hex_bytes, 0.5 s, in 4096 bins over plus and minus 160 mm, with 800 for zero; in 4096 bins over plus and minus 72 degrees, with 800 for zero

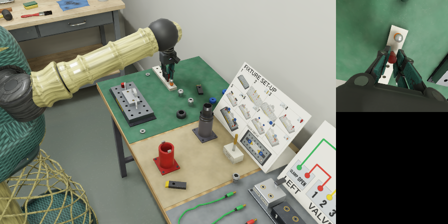R -2 986 1445, -1 100 -1, -90 -1 -44, 18. Camera 1894, 0 66 75, 100 0 0

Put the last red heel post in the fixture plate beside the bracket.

A5590D51E800800800FFF
